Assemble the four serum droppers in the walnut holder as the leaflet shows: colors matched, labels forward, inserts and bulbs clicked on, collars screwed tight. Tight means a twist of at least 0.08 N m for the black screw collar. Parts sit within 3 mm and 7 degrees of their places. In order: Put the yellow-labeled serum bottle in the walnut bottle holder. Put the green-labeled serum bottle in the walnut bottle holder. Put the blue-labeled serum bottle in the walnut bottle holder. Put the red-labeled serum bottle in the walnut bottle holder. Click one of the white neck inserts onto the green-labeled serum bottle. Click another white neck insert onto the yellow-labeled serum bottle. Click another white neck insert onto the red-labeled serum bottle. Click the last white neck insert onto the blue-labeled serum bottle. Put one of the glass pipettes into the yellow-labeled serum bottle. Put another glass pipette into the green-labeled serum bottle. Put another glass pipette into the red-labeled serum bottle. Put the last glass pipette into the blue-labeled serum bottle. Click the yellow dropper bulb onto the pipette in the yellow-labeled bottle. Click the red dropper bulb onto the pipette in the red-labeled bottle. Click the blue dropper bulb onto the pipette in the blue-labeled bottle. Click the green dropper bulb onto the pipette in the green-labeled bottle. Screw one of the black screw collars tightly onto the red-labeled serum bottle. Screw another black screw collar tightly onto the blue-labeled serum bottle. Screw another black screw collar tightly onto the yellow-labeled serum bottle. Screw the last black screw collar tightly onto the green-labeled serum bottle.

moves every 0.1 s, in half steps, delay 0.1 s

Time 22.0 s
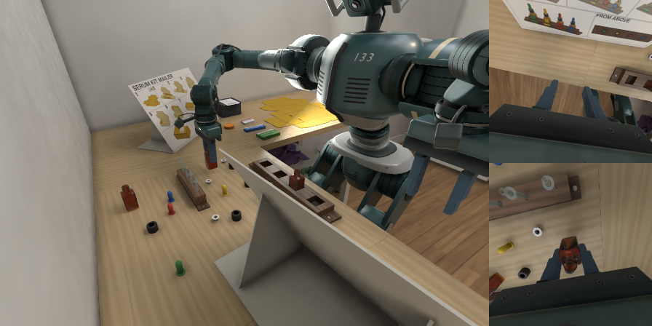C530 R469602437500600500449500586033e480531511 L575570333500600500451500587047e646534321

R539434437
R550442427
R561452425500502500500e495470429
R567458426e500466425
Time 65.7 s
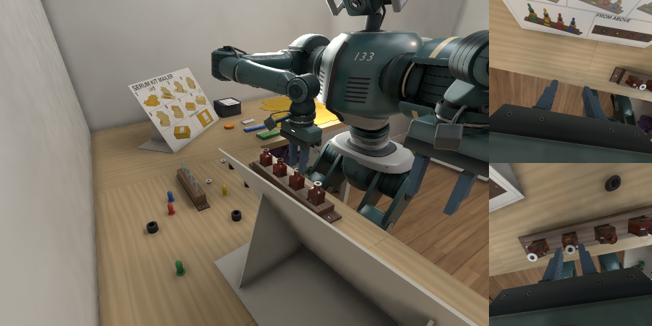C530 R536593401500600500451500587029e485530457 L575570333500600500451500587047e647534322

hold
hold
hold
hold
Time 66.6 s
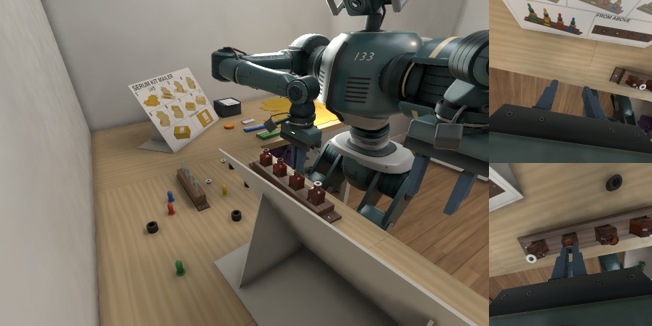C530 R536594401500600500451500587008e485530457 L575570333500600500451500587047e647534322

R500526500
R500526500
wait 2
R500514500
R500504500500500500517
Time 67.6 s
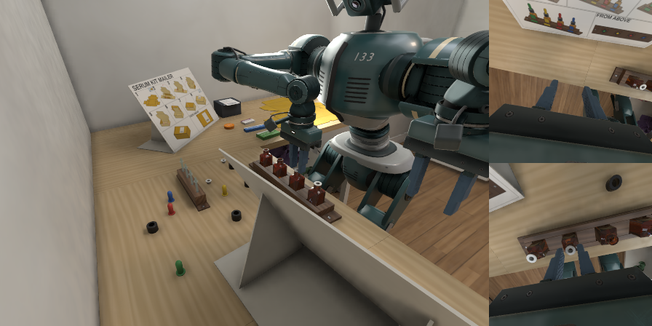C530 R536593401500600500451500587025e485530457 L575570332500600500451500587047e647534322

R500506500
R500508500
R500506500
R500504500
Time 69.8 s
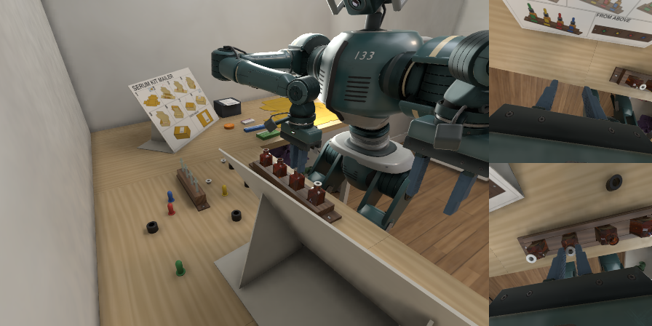C530 R536594401500600500451500587019e485529457 L575570333500600500451500587047e647533322

hold
hold
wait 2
R500504500
R500506500
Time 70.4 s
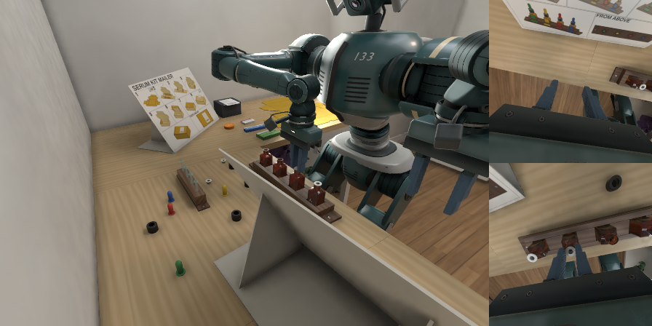C530 R536593401500600500451500587019e485529457 L575570333500600500451500587047e647534322

R500508500
R500506500
hold
R500500500500500500510
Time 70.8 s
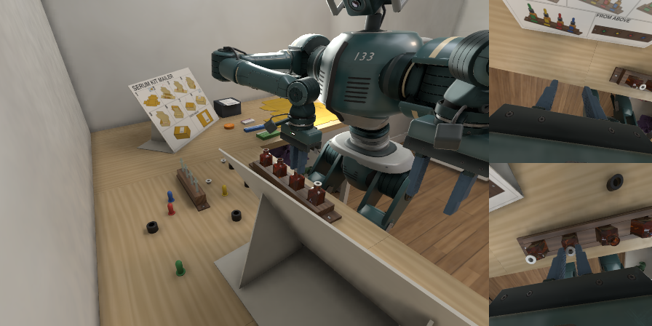C530 R536595401500600500451500587019e485530457 L575570333500600500451500587047e647534322

R500500500500500500508
hold
hold
hold
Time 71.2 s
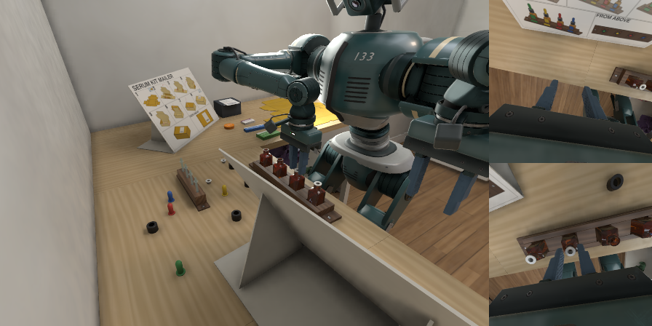C530 R536595401500600500451500587027e485530457 L575570333500600500451500587047e647534322

hold
R497484501500500500509
R492470502
R471472508
R447482517
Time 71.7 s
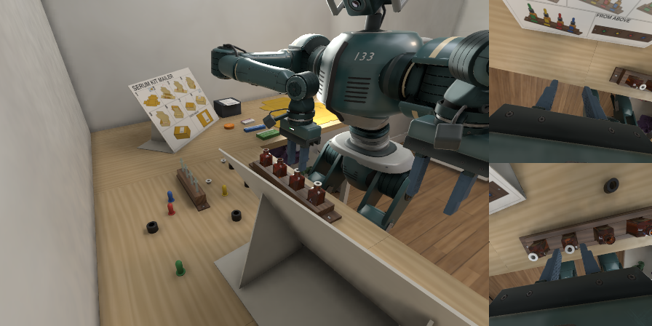C530 R534591402500600500451500587036e485528458 L575570332500600500451500587047e647534322

R423498523
R403512527
R395520529
R395524529
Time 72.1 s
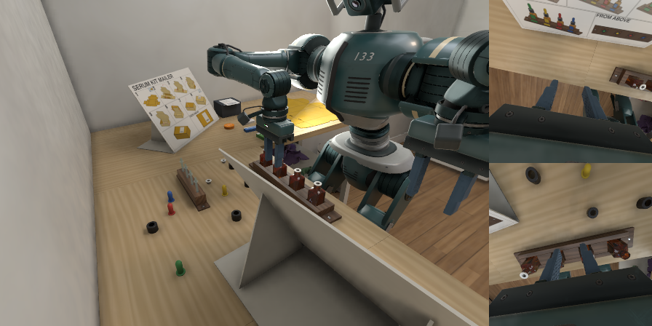C530 R516591407500600500451500587036e480529470 L575570333500600500451500587047e647534322

R397528530
R397530530
R398532529
R398532529
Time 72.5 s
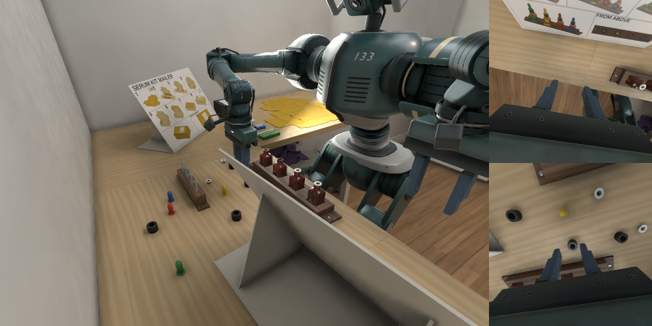C530 R494597413500600499451500587036e478532485 L575570333500600500451500587047e647534322

R399532530502500501500e500508535
R405530528
R424524521
R448518515
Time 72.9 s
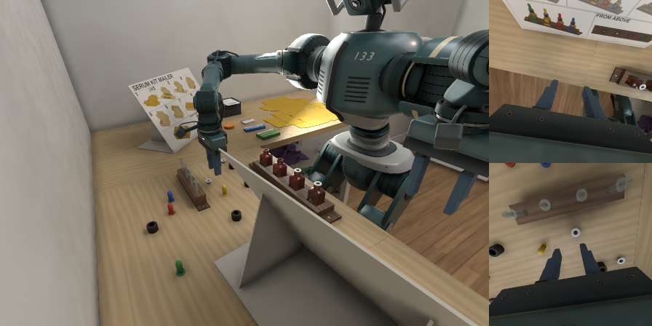C530 R473604418500600500451500587036e477535492 L575570333500600500451500587047e647534322

R474508508
R492502502
hold
hold
hold
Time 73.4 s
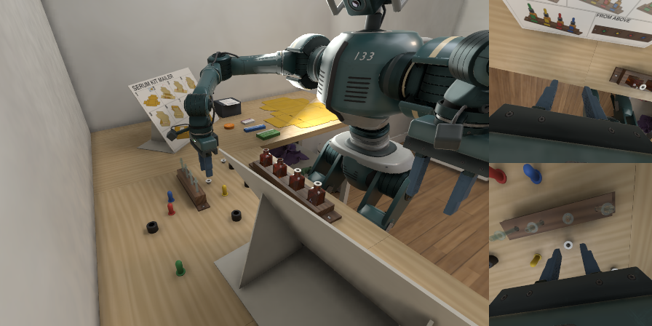C530 R468605420500600500451500587036e477536493 L575570333500600500451500587047e647534322

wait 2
R500512496
R502526492
R503534495
R502532497
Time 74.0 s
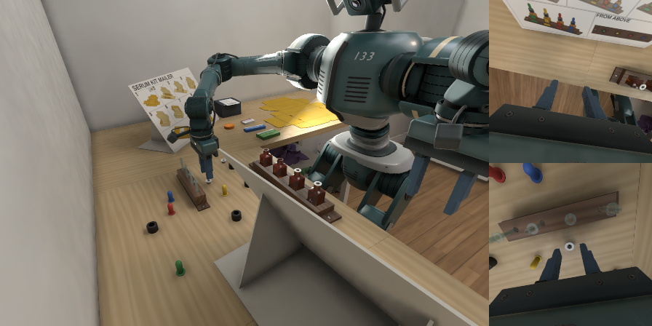C530 R468608419500600500451500587036e477538492 L575570333500600500451500587047e647534322

R501526498
R500518500
R500510500
hold
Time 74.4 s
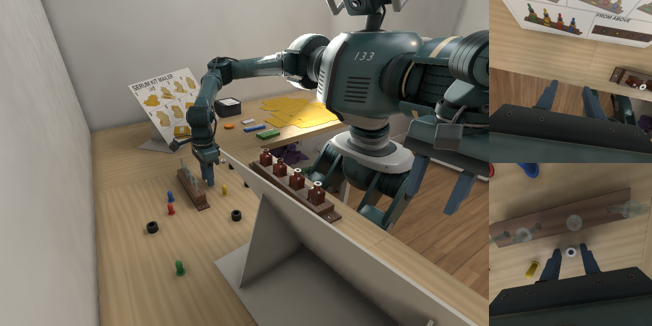C530 R468614418500600500451500587036e477541491 L575570333500600500451500587047e647534322

hold
R500500500500500500474
hold
hold
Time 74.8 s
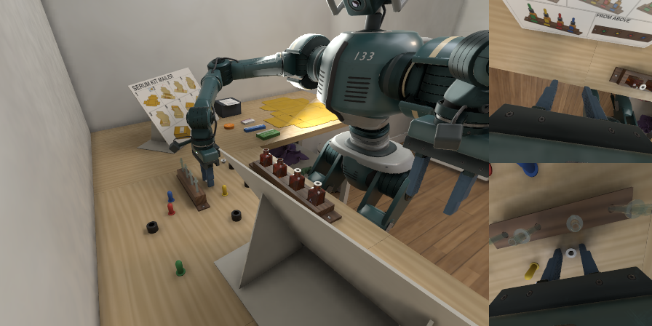C530 R468614418500600500451500587028e477541491 L575570333500600500451500587047e647534322

hold
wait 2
R500498500500500500492
hold
hold
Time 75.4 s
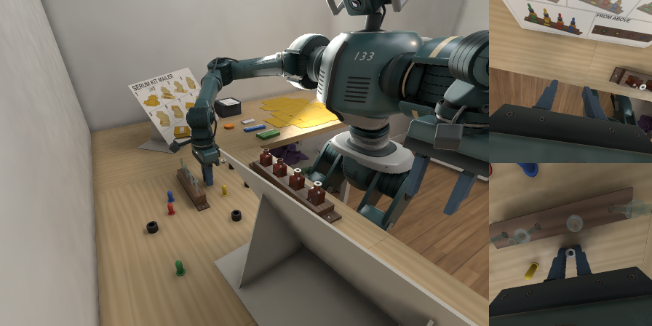C530 R468614418500600500451500587017e477541491 L575570333500600500451500587047e647534322

hold
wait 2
R502482501
R507460500
R531444500
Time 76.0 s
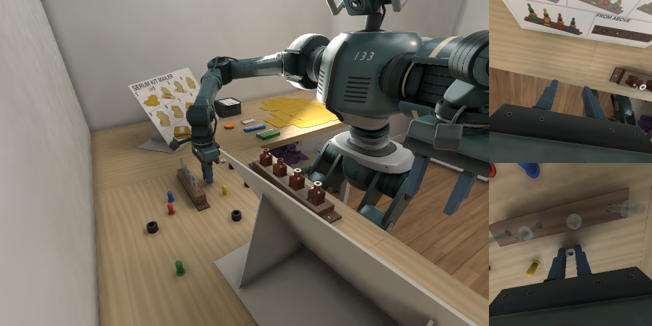C530 R468611418500600500451500587017e477540491 L575570333500600500451500587047e647534322

R557438500
R578438499
R593444498
R600452498e501470491
